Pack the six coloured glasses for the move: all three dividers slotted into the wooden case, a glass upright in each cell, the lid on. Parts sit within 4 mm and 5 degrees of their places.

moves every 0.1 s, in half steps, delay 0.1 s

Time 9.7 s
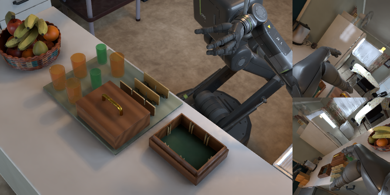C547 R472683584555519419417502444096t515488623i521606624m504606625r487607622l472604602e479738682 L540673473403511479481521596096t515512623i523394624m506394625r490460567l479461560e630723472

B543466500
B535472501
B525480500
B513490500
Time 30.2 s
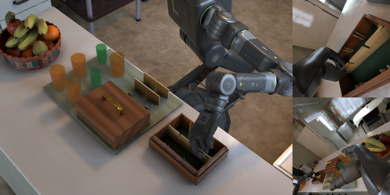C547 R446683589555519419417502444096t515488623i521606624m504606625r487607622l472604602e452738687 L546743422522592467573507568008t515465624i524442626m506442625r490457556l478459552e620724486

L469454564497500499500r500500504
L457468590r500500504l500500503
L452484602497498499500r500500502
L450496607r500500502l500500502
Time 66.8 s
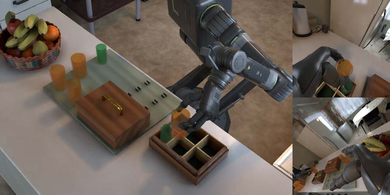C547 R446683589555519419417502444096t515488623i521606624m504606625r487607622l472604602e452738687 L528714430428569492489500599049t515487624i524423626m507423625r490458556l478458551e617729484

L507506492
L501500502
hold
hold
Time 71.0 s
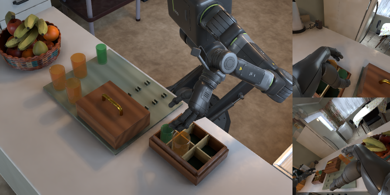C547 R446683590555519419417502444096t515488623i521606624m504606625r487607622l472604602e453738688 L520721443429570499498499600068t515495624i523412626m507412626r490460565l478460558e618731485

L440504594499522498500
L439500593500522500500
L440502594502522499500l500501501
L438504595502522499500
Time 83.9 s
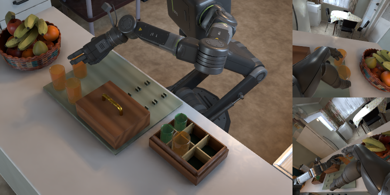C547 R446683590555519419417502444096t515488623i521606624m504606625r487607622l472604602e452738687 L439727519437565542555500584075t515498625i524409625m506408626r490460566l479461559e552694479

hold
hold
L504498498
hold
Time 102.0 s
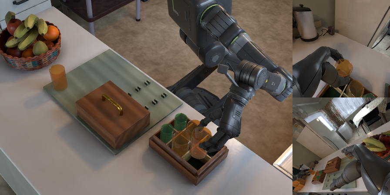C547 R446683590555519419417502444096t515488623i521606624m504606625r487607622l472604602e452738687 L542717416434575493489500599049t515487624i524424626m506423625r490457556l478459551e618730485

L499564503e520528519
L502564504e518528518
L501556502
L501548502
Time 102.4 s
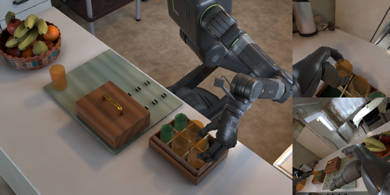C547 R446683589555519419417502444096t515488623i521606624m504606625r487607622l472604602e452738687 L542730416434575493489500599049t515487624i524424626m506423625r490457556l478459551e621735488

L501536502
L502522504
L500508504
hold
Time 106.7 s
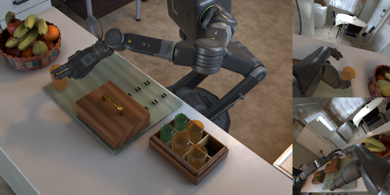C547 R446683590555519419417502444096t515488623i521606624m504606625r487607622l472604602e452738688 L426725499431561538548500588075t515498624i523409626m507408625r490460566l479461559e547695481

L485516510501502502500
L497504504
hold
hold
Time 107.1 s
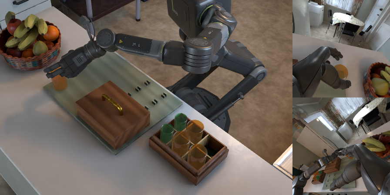C547 R446683590555519419417502444096t515488623i521606624m504606625r487607622l472604602e452738688 L421728503431561540550500587075t515498624i523409626m507408625r490460566l479461559e542697483

hold
hold
hold
L505498497
hold
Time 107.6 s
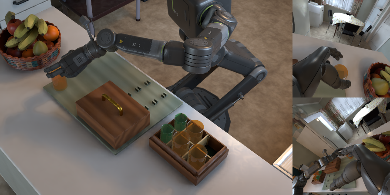C547 R446683590555519419417502444096t515488623i521606624m504606625r487607622l472604602e452738688 L421728503431561540550500587075t515498624i523409626m507408625r490460566l479461559e542697483

hold
hold
L502516499t500496500i500502500m500503500
L502534499t500494500i500504500m500505500
L502544499t500494500i500504500e496522496
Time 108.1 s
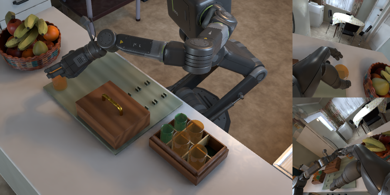C547 R446683590555519419417502444096t515488623i521606624m504606625r487607622l472604602e452738688 L421729503431561540550500587074t515497624i523409625m507409625r490460566l479461559e542697482

L503536501t500494500i500504500m500505500e493514499
L503520501t500495500i500504500m500505500
Lt499495500i500505500m500505500
Lt499496500i501505500m500505500
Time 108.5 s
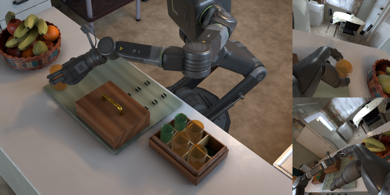C547 R446683590555519419417502444096t515488623i521606624m504606625r487607622l472604602e452738688 L421737503431561540550500587060t516490624i523414625m507415625r490460566l479461559e542700482

Lt500496500i501505500m500505500
Lt500496500i500505500m500505500
Lt500501500i500505500m500501500
Lt500501500i500501500
Lt500493500i500502500m500503499r500500499
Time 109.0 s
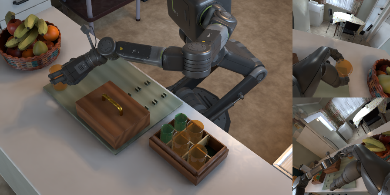C547 R446683590555519419417502444096t515488623i521606624m504606625r487607622l472604602e452738688 L421737503431561540550500587052t515488624i524421626m507421626r490460566l479461559e541701482

Lt501485498i499505499m500507498r500500497l500500498
Lt501481497i499508499m499509498
Lr500500497l501500497
L503488501t501482497i499509499m500510498r500500497
L503468501m500510498l501499498
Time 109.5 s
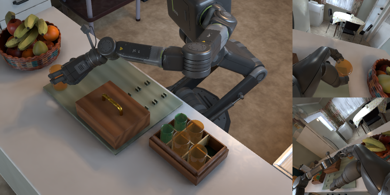C547 R446683590555519419417502444096t515488623i521606624m504606625r487607622l472604602e452738688 L421737503431561540550500587049t515485624i524421625m506421625r490460563l479461557e541701482

L503436501499498503500r500500497l500500498
L503406501501494502500e503454514
L512390496500492500500r500499497l500500498e512446514
L526384489500492500500e521446512
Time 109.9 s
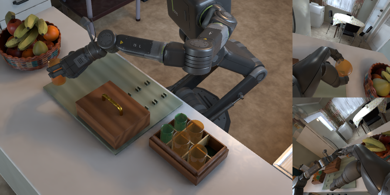C547 R446683590555519419417502444096t515488623i521606624m504606625r487607622l472604602e452738688 L421726503430560539548500588049t515485624i523422625m506421625r490460560l479460554e542696483

L550404475500490500500
L575432458500490500500r500499498l500499498
L594462447500490500500
L603484442500490500500
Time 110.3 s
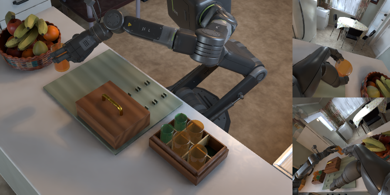C547 R446683590555519419417502444096t515488623i521606624m504606625r487607622l472604602e452738688 L430707498428560534542500591049t515485624i523422625m506421625r490459558l479460552e551688483

L606498443500488500500r499499499l500499499e599522474
L606502443500488500500e597528479
L606502443500488500500e597536484
L606502443499488498500e594546487
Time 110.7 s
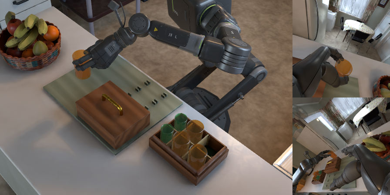C547 R446683590555519419417502444096t515488623i521606624m504606625r487607622l472604602e452738688 L451706486425560528534500594049t515485624i523422625m506421625r490458556l478458551e571692477

L606502443499488498500e592550492
L606502443500488500500e591552500
L606502443500488500500
L604502444500488500500
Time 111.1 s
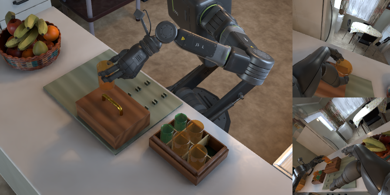C547 R446683590555519419417502444096t515488623i521606624m504606625r487607622l472604602e452738688 L472706474423560521526500597049t515485624i523422625m506421625r489458556l478458551e590702475

L602500445499488498500
L604500444499488498500
L604502444500488500500
L604500444500488500500
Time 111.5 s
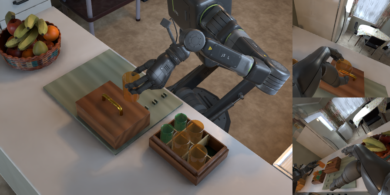C547 R446683590555519419417502444096t515488623i521606624m504606625r487607622l472604602e452738687 L493707462422560514518500598049t515485624i523422625m506421625r489458556l478458551e605715478

L602500445500488500500
L604500444500488500500
L606500443500488500500
L604500444499490498500
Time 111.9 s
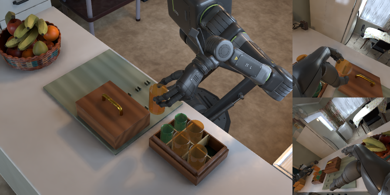C547 R446683590555519419417502444096t515488623i521606624m504606625r487607622l472604602e452738687 L514708450420560508509500600049t515485624i523422625m506421625r489458556l478458551e616728484

L604500444499490498500
L602500445498488501500e518542522
L602502445498488501500e518538522
L599506447500490500500e523522524
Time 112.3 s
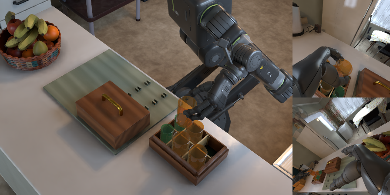C547 R446683590555519419417501444096t515488623i521606624m504606625r487607622l472604602e452738687 L535709438420560501502500600049t515485624i523422625m506421625r489458556l478458551e622737489

L584510454500492500500e526514525
L563518469500494500500
L535520485
hold
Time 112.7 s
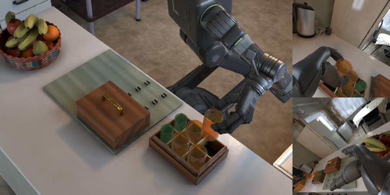C547 R447683589555519419417501444096t515488623i521606624m504606625r487607622l472604602e452738687 L552712428420560497496500600049t515485624i523422625m506421625r489458556l478458551e626741494

L500500500
hold
hold
hold
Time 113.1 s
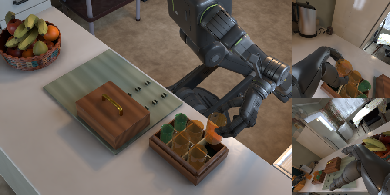C547 R446683590555519419417502444096t515488623i521606624m504606625r487607622l472604602e452738687 L554713428420560497496500600049t515485624i523422625m506421625r489458556l478458551e627742495

hold
L497496504
L496496506
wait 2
L501496502
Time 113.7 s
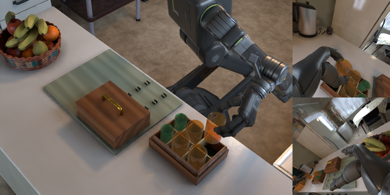C547 R446683590555519419417501444096t515488623i521606624m504606625r487607622l472604602e452738687 L553713428420560497496500600049t515485624i523422625m506421625r489458556l478458551e627742495

hold
L499498503
L499510503
L498526501501500497500
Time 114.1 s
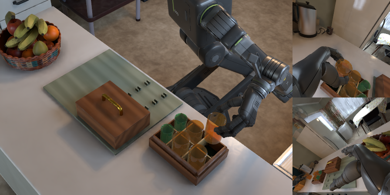C547 R446683589555520419417501444096t515488623i521606624m504606625r487607622l472604602e452738687 L553714428420560497496500600049t515485624i523422625m506421625r489458556l478458551e627742495

L500544500
L501558502
L502564504e512538530
L499562503
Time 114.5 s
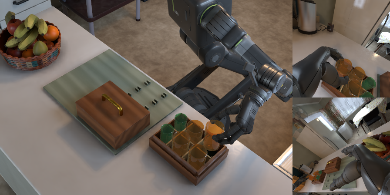C547 R446683589555520419417502444096t515488623i521606624m504606625r487607622l472604602e452738687 L553724428421561497496499600049t515485624i523422625m506421625r489458556l478458551e630745498

L499554503
L499548503
L499534503
L499522503
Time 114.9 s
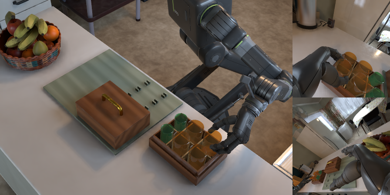C547 R446683590555520419417501444096t515488623i521606624m504606625r487607622l472604602e452738687 L553735428421561497496499600049t515485624i523422625m506421625r489458556l478458551e632751504

hold
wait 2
Lt500491499i500505499m500505499
Lt500501500i500501500m500501500
L501494502i500499500m500499500
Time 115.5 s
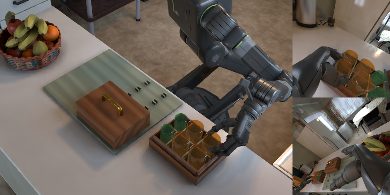C547 R446683590555519419417501444096t515488623i521606624m504606625r487607622l472604602e452738687 L553737428421561497496499600049t514485624i523422625m506421625r489458556l478458551e632752505

Lt500501500i500498500m500498500
L499492503t500501500i500497500m500497500
L499488503t500502500i500497500m500497500
L499474503t501507500i500493500m500493500r500500503l500501503
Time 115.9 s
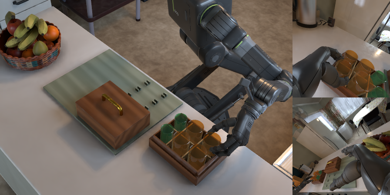C547 R446683590555519419417501444096t515488623i521606624m504606625r487607622l472604602e452738687 L553737428421561497496499600054t514488624i524419625m506419625r489458556l478458551e632752505

L496460502r500501504e491488482
L486438507495504494500i500495500r500502507l501502506e485476470
L470422517488510488500i500498500l501501503e481462461
L443430533482514482500m500499500r500500504l500500503e480454459
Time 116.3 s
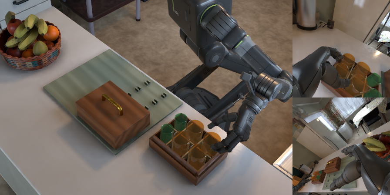C547 R447683590555520419417502444096t515488623i521606624m504606625r487607622l472604602e452738687 L553730428422562497497500600067t515494624i524413625m506413625r490459560l478460554e631749501

L418452547479516479500r500500502l500500502e479456461
L404474554476518478500r500500502e479458466
L401486558473518477500e478460469
L403494557474518479500r500500502l501500501e473458469
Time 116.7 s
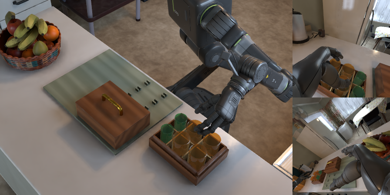C547 R446683590555519419417502444096t515488623i521606624m504606625r487607622l472604602e452738687 L539720436430572496509514599068t515495624i524412625m506412625r490460564l478460558e626740493

L404496559472518480500e468456467
L405496556471516481500e464452464
L405496556469514482500l500501501
L402498559468514485500
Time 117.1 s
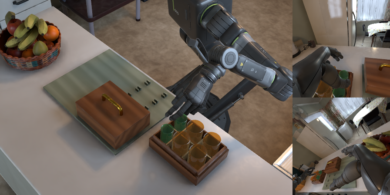C547 R446683590555519419417501444096t515488623i521606624m504606625r487607622l472604602e452738688 L519719447441580488523531592068t515495624i524412625m506412625r490460566l479460559e620731487

L400492560467514487500
L403496561468512489500
L401498562468510489500
L403502561471508492500e409436474
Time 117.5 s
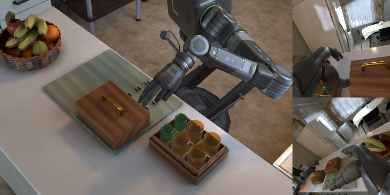C547 R446683590555519419417502444096t515488623i521606624m504606625r487607622l472604602e452738687 L500719458447581475535547581068t515495624i524412625m506412625r490460566l478461560e608719479

L409504556475506495500e405440480
L432510543480504496500e427456487
L458522528487502497500
L483514511
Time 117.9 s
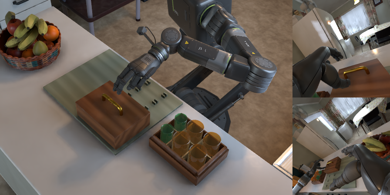C547 R446683590555519419417502444096t515488623i521606624m504606625r487607622l472604602e452738687 L482720468450579463542559569068t515495624i524412625m506412625r490460566l478461560e590708474

hold
L503498501
hold
hold
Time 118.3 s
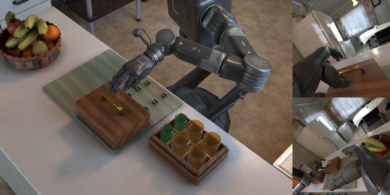C547 R446683590555519419417502444096t515488623i521606624m504606625r487607622l472604602e452738688 L479722469450578462542560568068t515495624i524412625m506412625r490460566l478461560e587707474

hold
hold
L504498500
hold
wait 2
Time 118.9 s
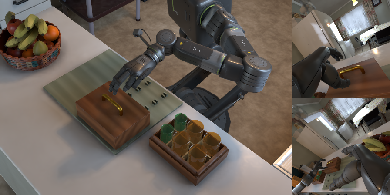C547 R446683590555519419417502444096t515488623i521606624m504606625r487607622l472604602e452738688 L479723469450578462542560568068t515495624i524412625m506412625r490460566l478461560e587708474

L495504498t500496500i500503500m500503500
L488510495500502500500t500494500i500505500m500505500
L488516493t500494500i500505500m500505500
L489516492t500495500i500505500m500505500
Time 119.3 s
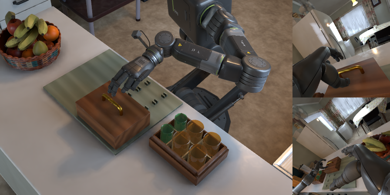C547 R446683590555519419417502444096t515488623i521606624m504606625r487607622l472604602e452738687 L478724468450578462542560568060t515491624i524415625m506415625r490460566l478461560e586708474

L490516494t500495500i500505500m500505500
L489516492t500496500i500505500m500505500
L489516492t500496500i500505500m500505500
L489516492t500496500i500505500m500505500
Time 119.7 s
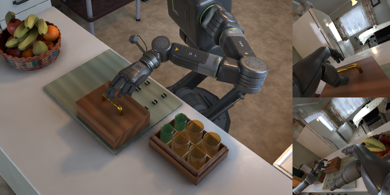C547 R446683590555519419417502444096t515488623i521606624m504606625r487607622l472604602e452738687 L475728466450578462542560568049t515485624i524421625m506421625r490460566l478461560e585708474

L489516492t500496500i500505500m500505500
L489516492t500496500i500505500m500505500
L490516494t500496500i500505500m500505500
L490514494t500496500i500505500m500505500
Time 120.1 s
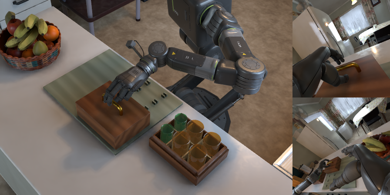C547 R446683590555519419417502444096t515488623i521606624m504606625r487607622l472604602e452738688 L473732464450578462543560568038t515481624i524428625m506428625r490460566l478461560e583709473

L496510496t500497500i500505500m500505500
Lt499498501i500505500m500505500
Lt499499501i500505500m500505500
Lt499498501i500505500m500505500
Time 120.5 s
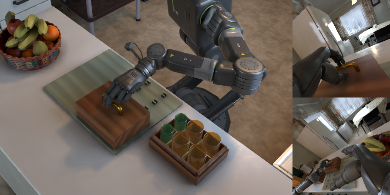C547 R446683590555519419417502444096t515488623i521606624m504606625r487607622l472604602e452738688 L472733464450578462542560568024t516473624i524434625m506434625r490460566l478461560e582710473

Lt499497500i500505500m500505500
Lt499496500i500505500m500505500
Lt499496500i500505500m500505500
Lt500497500i500506500m500505500
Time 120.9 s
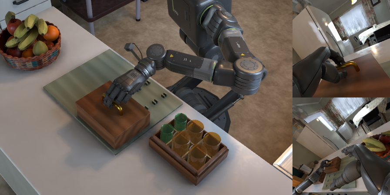C547 R446683590555519419417502444096t515488623i521606624m504606625r487607622l472604602e452738687 L472734464450578462543560568014t515469624i524440626m506440625r490460566l478461560e582710473

Lt500496500i500506500m500505500
Lt500496500i500506500m500505500
Lt500496500i500505500m500506500
Lt500496500i500502499
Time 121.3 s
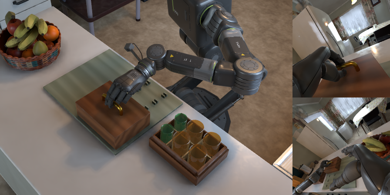C547 R446683590555519419417502444096t515488623i521606624m504606625r487607622l472604602e452738688 L472734463450578462542560568003t515464624i524446626m506446626r490460566l478461560e582710473

Lt500496500
Lt500495500
Lt500497499i499504499m500503499r500500499
Lt501492497i498507498m499505497r500500497l501499498
Lt502486494i497510497m499508495
